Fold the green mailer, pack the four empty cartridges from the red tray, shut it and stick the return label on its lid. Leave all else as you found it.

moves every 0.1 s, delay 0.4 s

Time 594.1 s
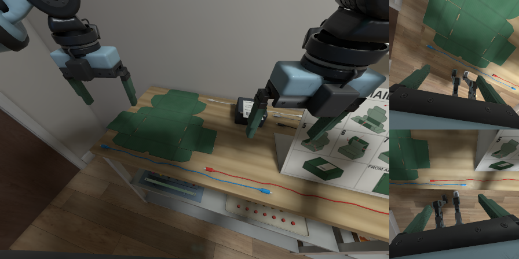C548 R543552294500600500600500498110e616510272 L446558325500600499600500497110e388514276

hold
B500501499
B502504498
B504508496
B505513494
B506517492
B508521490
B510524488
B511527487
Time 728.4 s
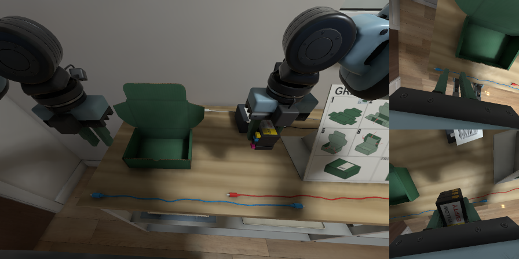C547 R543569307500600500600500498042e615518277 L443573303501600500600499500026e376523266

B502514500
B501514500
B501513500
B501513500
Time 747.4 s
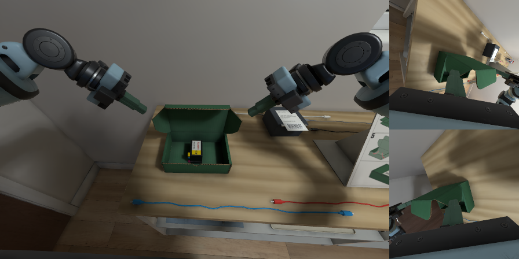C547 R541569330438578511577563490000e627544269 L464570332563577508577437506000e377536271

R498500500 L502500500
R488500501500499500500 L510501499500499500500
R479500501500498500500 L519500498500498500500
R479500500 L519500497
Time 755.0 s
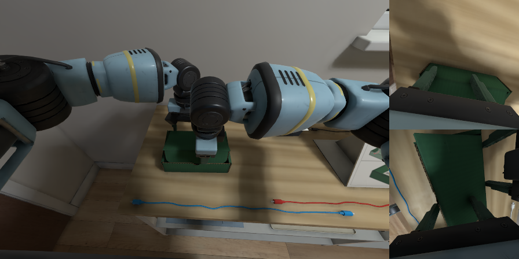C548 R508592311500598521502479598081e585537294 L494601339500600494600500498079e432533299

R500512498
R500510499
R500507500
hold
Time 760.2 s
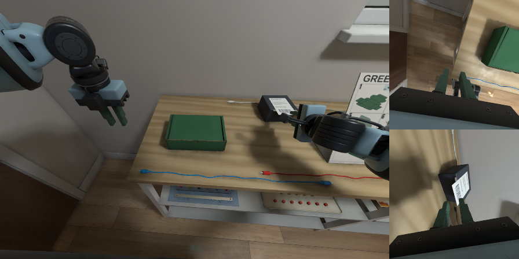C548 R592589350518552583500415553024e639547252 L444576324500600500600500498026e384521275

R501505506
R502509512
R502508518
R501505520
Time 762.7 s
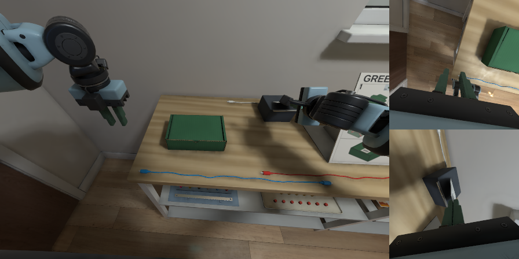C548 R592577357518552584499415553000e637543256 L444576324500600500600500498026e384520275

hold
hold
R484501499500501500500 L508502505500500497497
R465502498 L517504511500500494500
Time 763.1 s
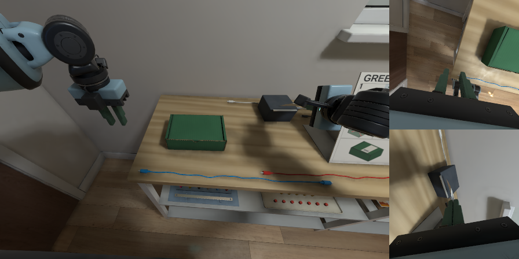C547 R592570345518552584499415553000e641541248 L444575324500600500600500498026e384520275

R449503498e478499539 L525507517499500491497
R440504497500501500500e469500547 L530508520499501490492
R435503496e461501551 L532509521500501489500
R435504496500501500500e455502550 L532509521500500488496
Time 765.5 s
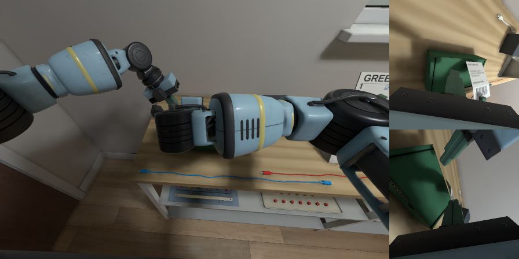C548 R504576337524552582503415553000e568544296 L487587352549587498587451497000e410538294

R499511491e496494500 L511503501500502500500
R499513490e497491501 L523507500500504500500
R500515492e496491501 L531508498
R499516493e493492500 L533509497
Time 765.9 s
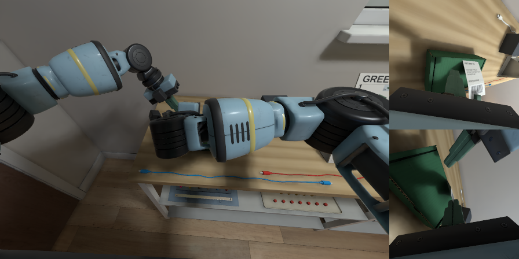C548 R504580337525552582504415552000e567544297 L487588353550586498586450497000e410539294

R498514494e495494500 L529510497
R499513496e496498500 L523513497
R500512498499500501500e498502500 L513513498
R500509499 L507510500
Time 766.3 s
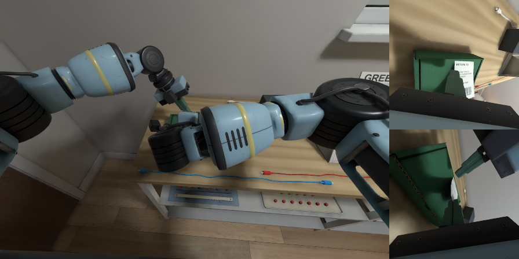C548 R503585333525552582504415552000e565540296 L497590352550586496586450494000e417539296

L502509500500501500500
L500507500
R500500500
L500504500
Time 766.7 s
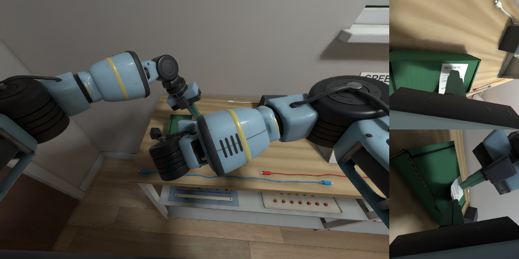C548 R503591331524552582504415553000e563540296 L506596351550587496586450494000e425542298

hold
hold
R500500500500500500510
R500500499
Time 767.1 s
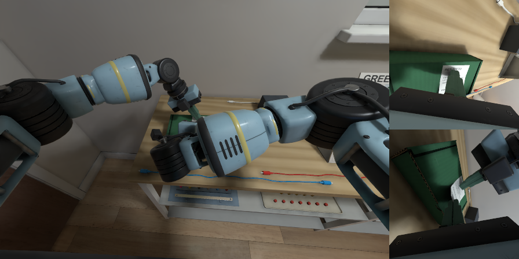C547 R503591331524552582504415553000e563540297 L506597351550586496586449493000e425543298

R500499496e498495500
R499499493e496491500
R498497487e492487499
R498495485e490482498
R498494483e491481498
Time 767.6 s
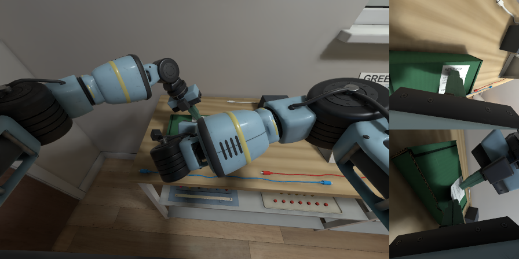C547 R503591331524552582505415553000e563540297 L506597351550586496586449493000e425543298

R500492482500500500515e490478497
R512481488e502462494
R526472497500500500511e516450490
R542477504e536460490
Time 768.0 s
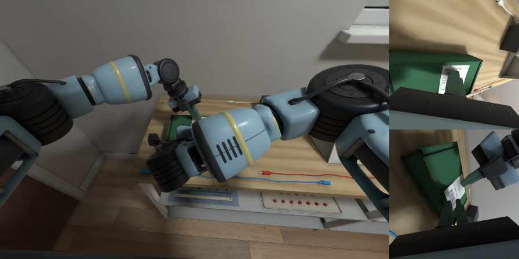C547 R503590326524552582504415553010e561535296 L506597352550586496586449493000e425544298

R553486509499501500509e549476490
R559492511e558485488
R559492510500500500510e561490484 L500503500
R558492510e560491479 L499499497
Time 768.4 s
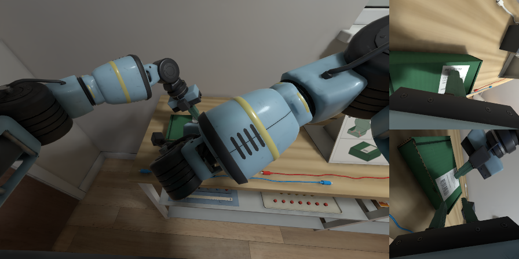C547 R510581321524551582504415552035e562519294 L506597351550586496586449493000e425543298

R556492510500500500506e561497475 L499495492
R548493508e555507476 L498495481
R538495505e547515479 L497497474
R521498503e527512488 L497503480
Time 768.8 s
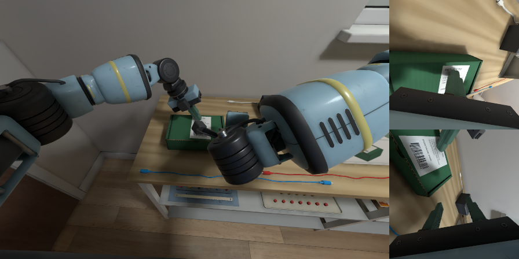C548 R538577327524552582504415553054e592510286 L506596351550586496586450493000e424543298

Re507506497 L499506491
R500500501 L500507498
L500505499
L500499497
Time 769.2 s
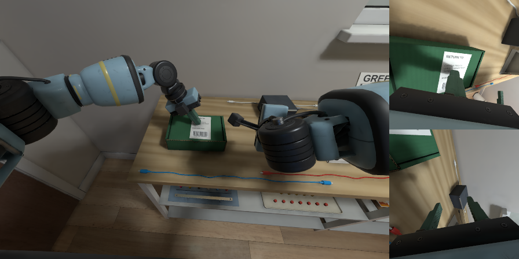C547 R554574330524552582504415553060e611514278 L505596343550587496586450493000e417541297

L499495492
L498494482e489491497
L497496474e484490495
L498502479
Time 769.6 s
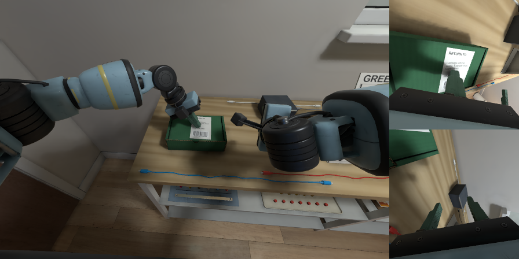C547 R554574330524552582504415552060e611515278 L505597342550586496586450493000e417542296

L499507491
L500509498
L500507500
hold
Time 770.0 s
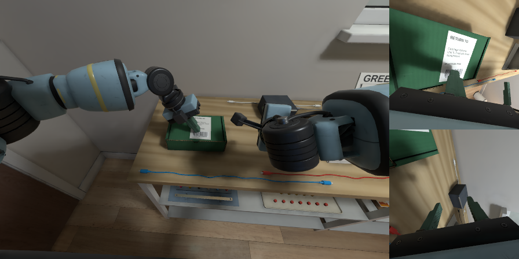C547 R554574330524552582504415552060e611515278 L505595333550586496586450493000e412539295

hold
hold
hold
hold
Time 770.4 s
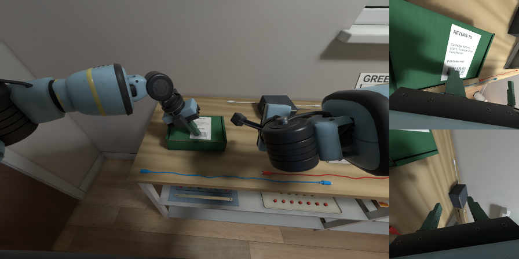C547 R554574330524552582504415552060e611515278 L504597332550586496586449493000e411540295

R500500501
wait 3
L495488500
L487474501500500502517
R500500500 L467469504501500506500
L448476504501500511534e476476488
L437481506501500513500e474477486
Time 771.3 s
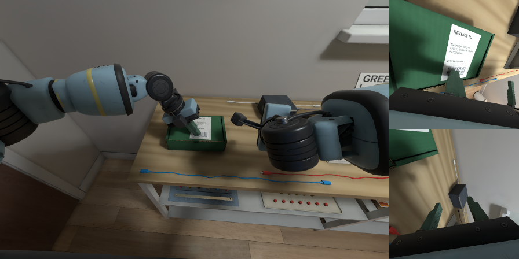C547 R554574330524552582504415552060e611515278 L504597332550586496586450493000e411540295

L435483506501500513521e474482484
L435484506501500513500e475484483
L436485506501500513512e477487483
L445486505500500511500e482491486
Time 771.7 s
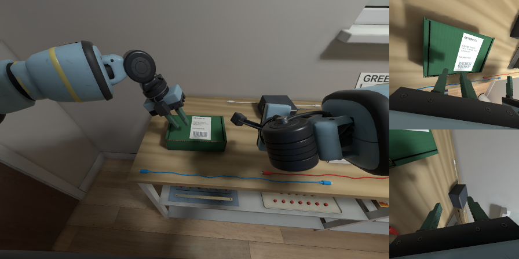C547 R554574330524552582504415552060e611515278 L488585334540591497591459493034e404532291

L458490504500500509500e488494490
L477494502e494494494
hold
L499500500
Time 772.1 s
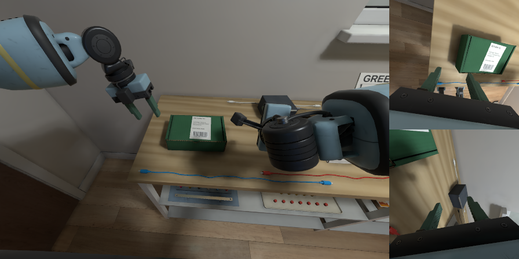C547 R554575330524552582504415552060e611515278 L458578336522598499597478492060e391525282

hold
hold
hold
hold
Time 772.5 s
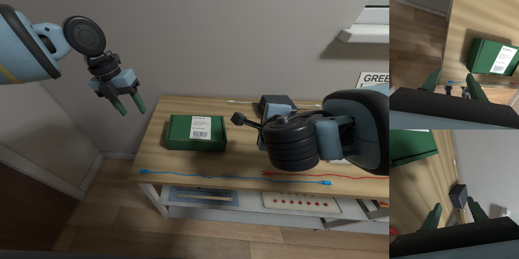C548 R554574330524552582504415553060e611515278 L452576336518598499598482492060e389523280

hold
hold
hold
hold
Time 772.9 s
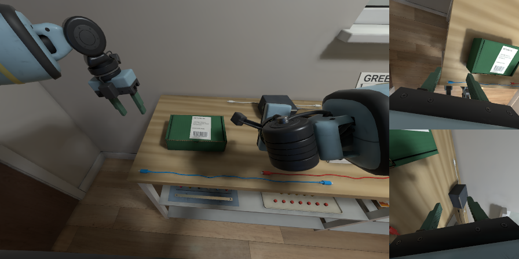C548 R554574330524552582504415552060e611515278 L452576336518598499598482492060e389523280

hold
hold
hold
hold
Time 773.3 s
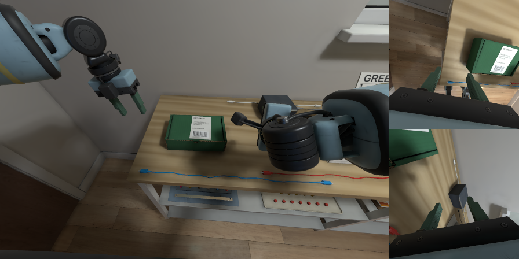C548 R554574330524552582504415552060e611515278 L452576336518598499598482492060e389523280

done
